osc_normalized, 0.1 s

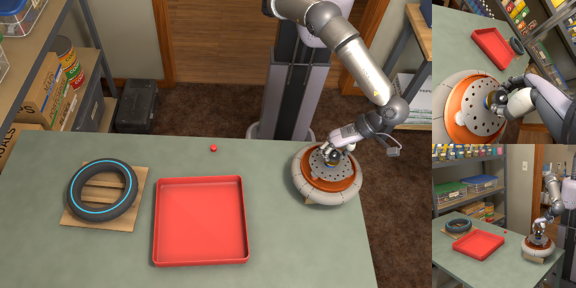R 569 -4 165, 0 0 -100, 6 -100 0, 26, tips 13 20 104, 20 58 105, 5 60 105, -9 34 50. Base. Camera 1129 -301 984, -58 -3 -81, -5 100 0

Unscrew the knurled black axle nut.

[0.000, 0.000, 0.000, -0.001, 0.005, 0.329, 0.71, -0.005, -0.013, 0.007, 0.001, 0.009, 0.001, 0.004, 0.008, 0.003, 0.000, 0.006, -0.011, 0.000, 0.000, 0.000]
